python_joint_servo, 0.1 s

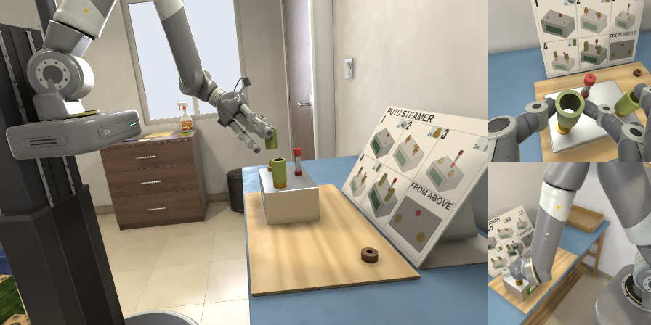R joints -21 28 18 139 73 -58 84, 546 185 1027, 78 -11 -62, -14 -99 0, 32, tips 0 -29 175, 30 96 176, 0 26 178, -30 100 174. Torso joints 859. Base. Camera 612 -682 1179, -16 95 -26, 98 14 -11
arm.servo_j([-0.371, 0.496, 0.317, 2.422, 1.281, -1.012, 1.472])
arm.gripper.move(0.032)
arm.move_thumb(0.000, -0.029, 0.175)
arm.move_index(0.030, 0.096, 0.176)
arm.move_middle(0.000, 0.026, 0.178)
arm.move_ring(-0.030, 0.100, 0.174)
torso.move(0.859)
base.move(0.000, 0.000, 0.000)

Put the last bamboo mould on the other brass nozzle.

arm.servo_j([-0.388, 0.564, 0.310, 2.407, 1.257, -1.060, 1.537])
arm.gripper.move(0.017)
arm.move_thumb(0.000, -0.021, 0.173)
arm.move_index(0.030, 0.095, 0.176)
arm.move_middle(0.000, 0.013, 0.174)
